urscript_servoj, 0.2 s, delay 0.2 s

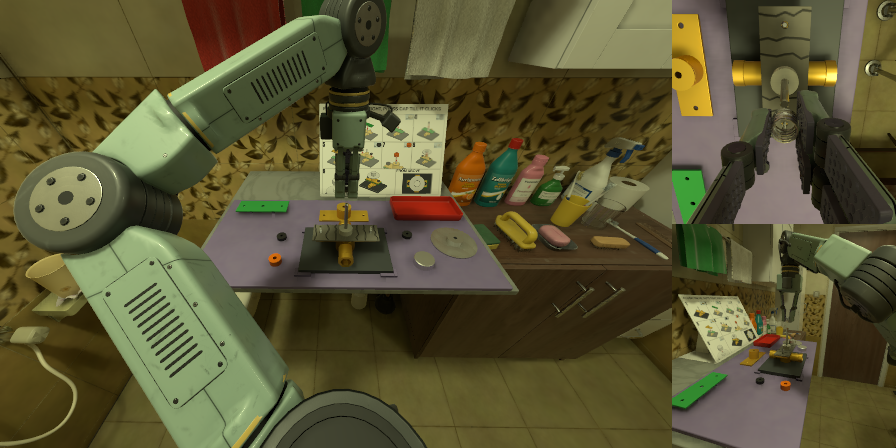R joints -59 117 61 97 57 111 35, 639 14 202, 0 0 -100, -100 -6 0, 17. Torso joints 605. Base. Camera 240 6 439, 76 6 -65, 7 -100 0
servoj([-1.0353, 2.0408, 1.0643, 1.7016, 0.9977, 1.9458, 0.6088])
rq_move(219)
set_torso([0.605])
set_base([0.000, 0.000, 0.0000])

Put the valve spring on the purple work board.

servoj([-1.1241, 2.0462, 1.0556, 1.6010, 1.0202, 2.0097, 0.7792])
rq_move(226)
set_base([0.000, 0.000, 0.0001])
